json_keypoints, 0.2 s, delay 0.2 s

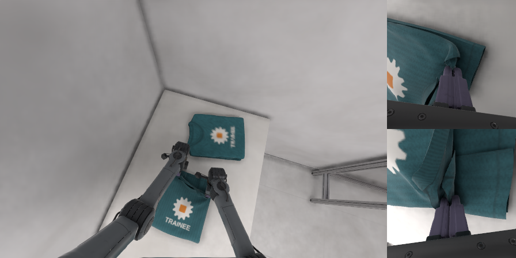R 203 -82 37, -41 13 -90, 86 -28 -43, 4. L 317 89 41, -46 15 -87, 83 -27 -49, 3. Base. Head 0 69. Camera 216 0 1005, 36 0 -93, 0 -100 0
{"right": {"points": [251.7, -98.1, 145.2, 192.4, -78.8, 42.0, 213.4, -85.6, 31.5]}, "left": {"points": [371.9, 71.0, 145.4, 325.9, 86.0, 35.0, 307.2, 92.1, 46.0]}, "base": [0.0, 0.0, 0.000], "head": [0.001, 1.200]}

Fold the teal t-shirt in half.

{"right": {"points": [224.4, -90.1, 176.4, 175.2, -74.1, 67.6, 193.0, -79.9, 60.6]}, "left": {"points": [338.6, 82.1, 182.8, 300.5, 94.7, 69.3, 283.1, 100.3, 77.5]}, "base": [-0.3, 0.1, 0.000]}
